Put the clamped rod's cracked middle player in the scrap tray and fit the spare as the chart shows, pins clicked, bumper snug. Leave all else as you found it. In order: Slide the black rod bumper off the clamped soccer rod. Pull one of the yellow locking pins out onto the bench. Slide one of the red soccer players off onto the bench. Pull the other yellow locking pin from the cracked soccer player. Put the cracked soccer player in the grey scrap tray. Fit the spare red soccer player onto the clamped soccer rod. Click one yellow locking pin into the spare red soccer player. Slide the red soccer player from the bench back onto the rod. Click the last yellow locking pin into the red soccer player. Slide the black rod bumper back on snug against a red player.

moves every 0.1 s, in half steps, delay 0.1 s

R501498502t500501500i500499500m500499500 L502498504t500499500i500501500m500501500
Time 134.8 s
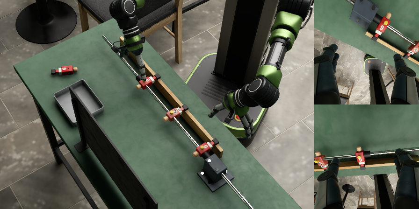C554 R479842540498600492447506584126t500425646i512574647m488574647e522787629 L564835469498600496415500552126t500575645i512426647m488426647e614761540

R501500506500494504500t500509500i500491500m500491500 L504508514498498501500t500491500i500509500m500509500
R497502514497484512500t500512500i500488500m500488500 L509522531494494501500t500488500i500512500m500512500
R496504521495474519500t500511500i500489500m500489500 L517538556487490501500t500489500i500511500m500511500
R494504527493468525500t500510499i500490499m500490499 L526544580484486503500t500489500i500511500m500511500
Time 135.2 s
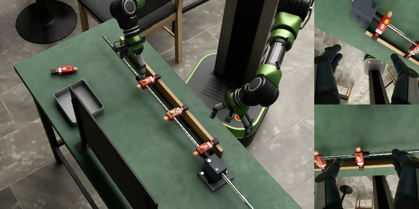C554 R478842541495599491442504581112t500435646i512564647m488564647e523788630 L565838471498600495414501551113t500566646i512436647m488436647e615764542

R493504529494464527500t500511500i500489500m500489500 L531538593482486503500t500489500i500511500m500511500
R495504530494462527500t500511500i500489500m500489500 L533522593484486503500t500489500i500511500m500511500
R495504528494462527500t500512500i500488500m500488500 L533510588484486503500t500489500i500511500m500511500
R498504525494462527500t500511500i500489500m500489500 L533504588486486504500t500489500i500511500m500511500
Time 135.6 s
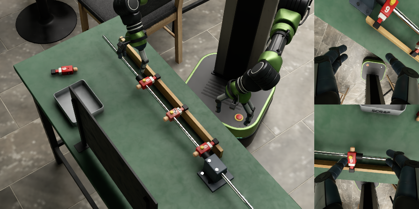C554 R477843545482597485426497567088t500447646i512552647m488552647e526790634 L570843485497599484410504543088t500553646i512448647m488448647e622783563

R497502523494464527500t500511500i500489500m500489500 L537502591486488504500t500489500i500511500m500511500
R501500523494464527500t500511500i500488500m500488500 L538500590486488504500t500489500i500512500m500512500
R503498523495464524500t500512500i500488500m500488500 L540498589486488504500t500489500i500512500m500512500
R506498524495462524500t500512500i500488500m500488500 L541500591487488505500t500488500i500512500m500512500
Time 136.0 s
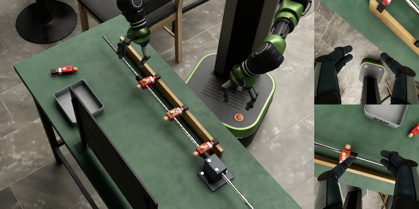C554 R476844549472593476414487550061t500460646i512538647m488538647e529792639 L576844500497597476407506536063t500541646i512461647m488461647e631793583

R508496525495460524500t500501500i500499500m500499500 L543500590487488505500t500488500i500512500m500512500
R510496524493460525500t500511497i500491498m500491498 L543500590487490505500t500487500i500513500m500513500
R514494522494460522500t500505500i500495500m500495500 L545500590487490505500t500487500i500513500m500513500
R515494520494462522500t500512497i500491498m500491498 L545500590489490505500t500495499i500504499m500504499
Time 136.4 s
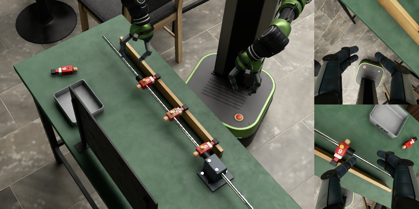C554 R477843552466587465408476530043t500470645i512530646m488530646e533794645 L582844515495595468404505529034t500526646i512475647m488475647e640797602

R518492521495462519500t500521493i500483496m500483496 L547498589490490507500t500484494i500512496m500512496
R520492522493460520500t500505499i500496499m500496499 L548492588488490507500t500495499i500504499m500504499
R523492523493458520500t500494503i500504502m500504502 L553482593486488508500t500485495i500512497m500512497
R525492524493458520500t500487505i500509503m500509503 L555468598486488508500t500503503i500499502m500499502
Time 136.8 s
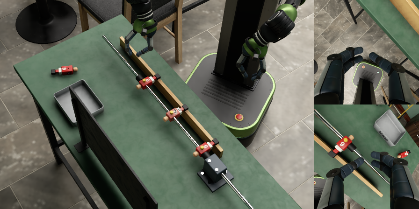C554 R480842555465582454407465509018t500484642i512519644m488519644e537795650 L590843530494592461403503523013t500514643i512484645m488484645e650795621

R527490523495460519500 L552462591488488507500t500494498i500505499m500505499
R530490524495460519500 L542466573490492507500t500507503i500496502m500496502
R531490522494460518500 L528476547493494505500
R534492525496458517500 L515488524
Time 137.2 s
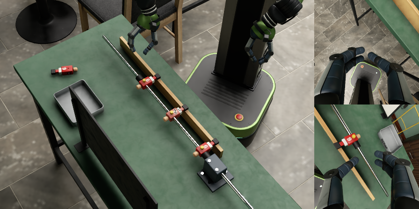C554 R485840559468576443412454488036t500473646i512526647m488526647e541796655 L598837545493589455401501517009t500513644i512486645m488486645e661789640

R536490524496458517500
R538488527496456517500
R540488528494458516500
R543488530495458513500
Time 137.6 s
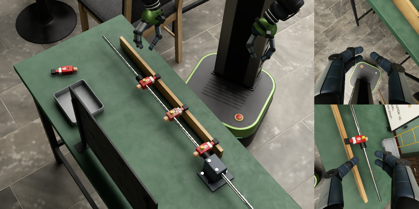C554 R491838563477571434422445468037t500473646i512526647m488526647e545797660 L599836546492588454401500516016t500517645i512484646m488484646e663787644

R544488531495458513500
R546488532495456513500
R550486535495456513500
R551486537495456513500
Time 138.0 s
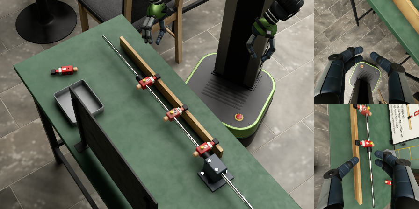C554 R499836568489568427437439452037t500473646i512526647m488526647e549797665 L599836546493588454401500516016t500517645i512484646m488484646e663787644

R551486539495456513500
R554486540494454511500
R551488539496458510500
R545488535498462510500
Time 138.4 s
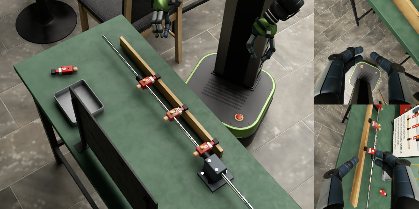C554 R508834574504565424456433440037t500473646i512526647m488526647e554796670 L599836546493588454401500516016t500517645i512484646m488484646e663787644

R532492525499472507500
R519494514
hold
hold
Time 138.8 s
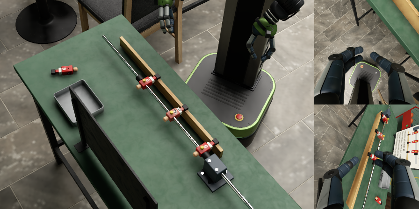C554 R513833579513564425469431435037t500473646i512526647m488526647e557795673 L599836546492588454401500516016t500517645i512484646m488484646e663787644

hold
B501500499
B507503492
B518506479
B530510463
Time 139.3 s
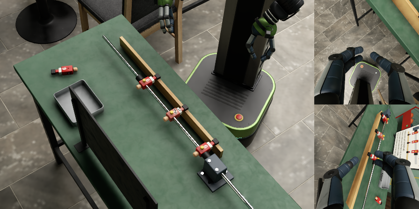C554 R513833579513564424468430436037t500473646i512526647m488526647e557795673 L598836546492588454401500517016t500517645i512484646m488484646e663787643

B541513450
B550517440
B557518433
L498502496500500500500 B560519428
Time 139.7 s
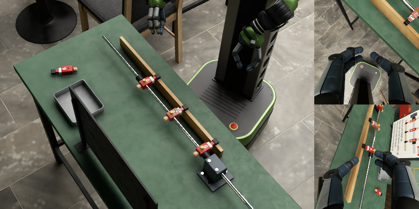C554 R500832576503564423460430441037t500473646i512526647m488526647e556796663 L581836531486588455404500530016t500517645i512484646m488484646e658787618

B561518427
L500498504 B559518429
B555516434
B547515442
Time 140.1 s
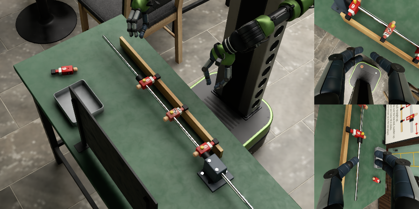C554 R480833572487565425448431450037t500473646i512526647m488526647e553795647 L549837512477588459413500549016t500517645i512484646m488484646e643787583

B538512454
B527509467
B515505482
R506496508498500501500
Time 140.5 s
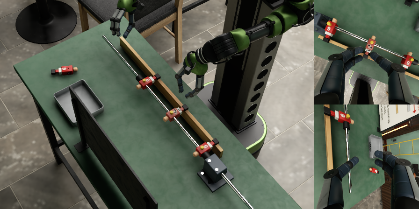C554 R465833573476565427441431457037t500473646i512526647m488526647e549795638 L526837504472588463420500561016t500517645i512484646m488484646e629787562

hold
R504498505
hold
hold
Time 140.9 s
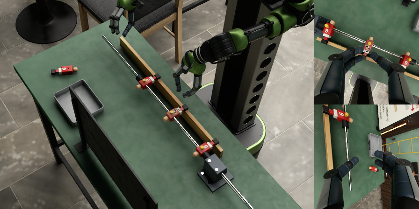C554 R465832575475564427441430459037t500473646i512526647m488526647e549795637 L525836505471588463421500561016t500517645i512484646m488484646e628787560

hold
hold
hold
hold
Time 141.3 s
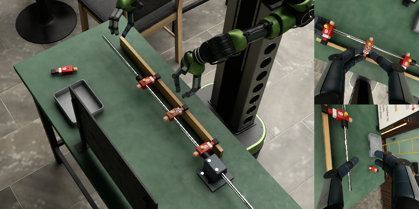C554 R464833574476564427441431459037t500473646i512526647m488526647e548795637 L524837504471588463421500561016t500517645i512484646m488484646e628787560

hold
hold
hold
hold
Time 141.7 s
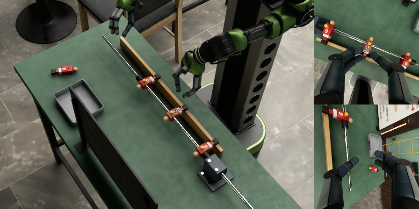C554 R465833575476564427441430459037t500473646i512526647m488526647e549795637 L525836505471588463421500561016t500517645i512484646m488484646e628787560

hold
R510510487502500495500
R521522472504498490500
R535540448509498481500
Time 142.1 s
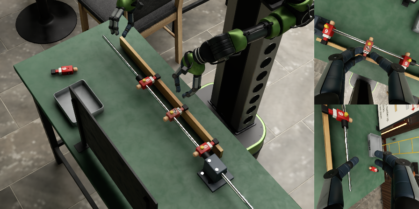C554 R465833574476564427441431458037t500473646i512526647m488526647e548795637 L524836505471588463421500561016t500517645i512484646m488484646e628787560

R545554431511498476500
R552564419514498472500
R555568416515496470500
R555568416515496470500
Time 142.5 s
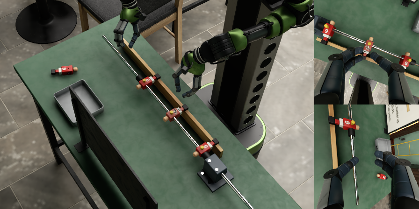C554 R472842564485571431433442454037t500473646i512526647m488526647e543796637 L525836505471588463421500561016t500517645i512484646m488484646e628787560

R551564422513496470500
R542550436511498476500
R531536454507498482500
R520520474504498490500
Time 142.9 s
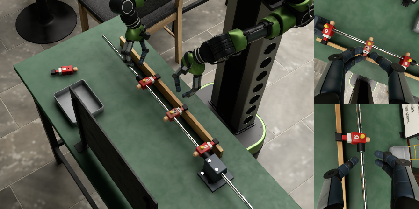C554 R481853550499578438426458448037t500473646i512526647m488526647e534797632 L524836505471588463421500561016t500517645i512484646m488484646e628787560

hold
hold
hold
hold
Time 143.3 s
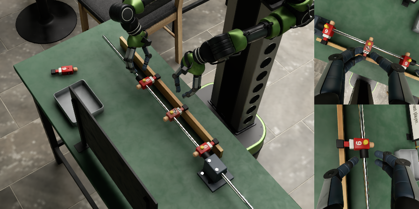C554 R483856547503580439424462447037t500473646i512526647m488526647e532797629 L524836505471588463421500561016t500517645i512484646m488484646e628787560

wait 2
R502518495
R503534488
R506546482
R506544482
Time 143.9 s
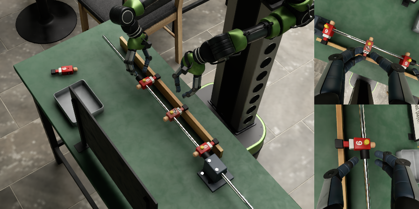C554 R483859546503580439424462447037t500473646i512526647m488526647e531797629 L524836505471588463421500561016t500517645i512484646m488484646e628787560

R504532490500502500500
hold
hold
Rt500505500i500495500m500495500
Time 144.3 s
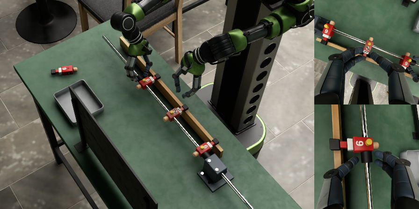C554 R484864544503580439424463447037t500473646i512526647m488526647e530797627 L524836505471588463421500561016t500517645i512484646m488484646e628787560

Rt500512500i500488500m500488500
Rt500504499i500497499m500497499
Rt500503500i500497500m500497500
Rt500502499i500498499m500498499
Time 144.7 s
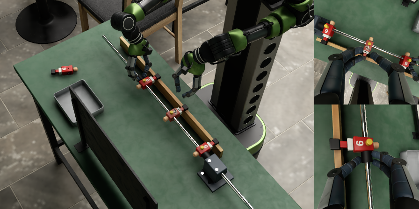C554 R484864544503580439424463447024t500479646i512520647m488520647e530797627 L524836505471588463421500561016t500517645i512484646m488484646e628787560

Rt500506498i500495499m500495499
Rt500509497i500493498m500492498
Rt500509497i500492498m500492498
hold
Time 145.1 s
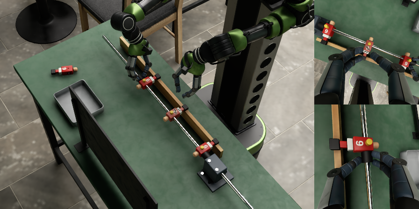C554 R484864544503580439424463447021t500481645i512519646m488519646e530797627 L524836505471588463421500561016t500517645i512484646m488484646e628787560

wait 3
R503498501
hold
hold
R492498521
R477498542
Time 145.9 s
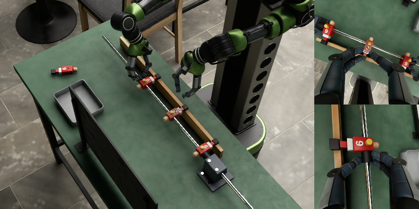C554 R484864544503580440424463447021t500482645i512519647m488519647e530797627 L524836505471588463421500561016t500517645i512484646m488484646e628787560

R454498572498500501500
R440500593497500503500
R431500608
R427500614498500505500
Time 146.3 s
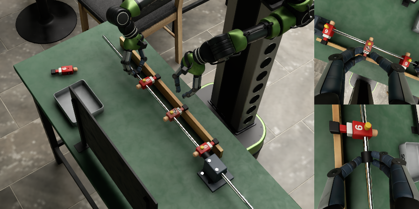C554 R477864553503579439424462448020t500482645i512519647m488519647e531797629 L524836504471588463421500561016t500517645i512484646m488484646e628787560

R425500615498500505500
R423500615498500505500
R425500615498500505500
R425500615
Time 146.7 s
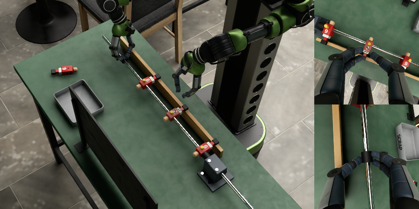C554 R464864572501577437425459448020t500482645i512519647m488519647e529797630 L524836505471588463421500561016t500517645i512484646m488484646e628787560

R427500614501500506500
R428500611499500507500
R432500605497500508500
R434500600495502509500
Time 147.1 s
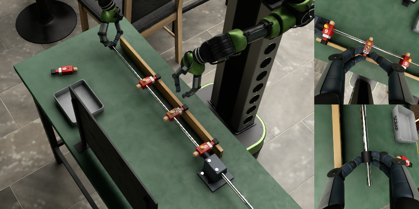C554 R451864591499576436426456449020t500482645i512519647m488519647e523796630 L524836505471588463421500561016t500517645i512484646m488484646e628787560

R439502591497504508500
R442502579498510505500
R450506552503520497500
R457510522505528487500
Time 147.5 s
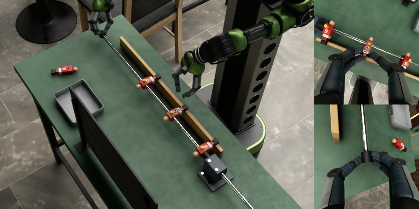C554 R440865607494574433427451452020t500482645i512519647m488519647e514795632 L524836505471588463421500561016t500517645i512484646m488484646e628787560

R467512499507534482500t500507498m500491497
R469512487508538479500
R471512484508540477500
R471512484508540477500
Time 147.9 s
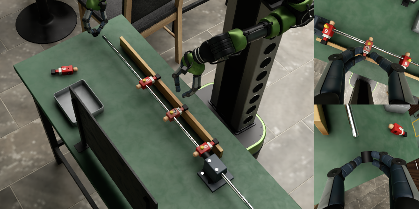C554 R433867609489577437415460465020t500481645i512518647m488519647e507793633 L524836505471588463421500561016t500517645i512484646m488484646e628787560

R472512486506540478500
R474514485506538478500
R474516485506538478500
R475520487507534480500
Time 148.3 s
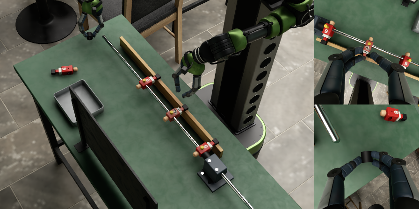C554 R428870607486581444405473485020t500481645i512518647m488519646e500790633 L524836505471588463421500561016t500517645i512484646m488484646e628787560

R483526492505524487500
R491530495t500505499i500495498m500494498
R499524498501506497500t500502499i500498499m500498499
Rt500499500i500501500m500501500
